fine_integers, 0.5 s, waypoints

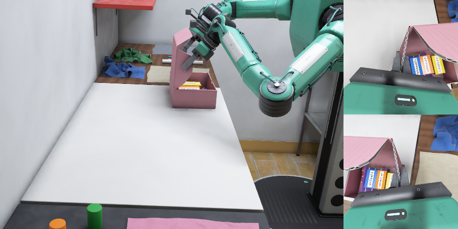R 622 -128 180, 61 20 -77, 31 -95 1, 3. L 615 130 177, 62 -15 -77, -24 -97 -1, 4. Base. Camera 688 1598 570, -2 -93 -38, -100 0 4
62197,-12815,17994,-28243,-4585,-10303,337,61526,13020,17707,28635,-3594,10294,389,0,0,0

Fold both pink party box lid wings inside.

61960,-11373,17916,-29412,-573,-10686,639,61399,11606,17712,29684,375,10679,674,8,13,3
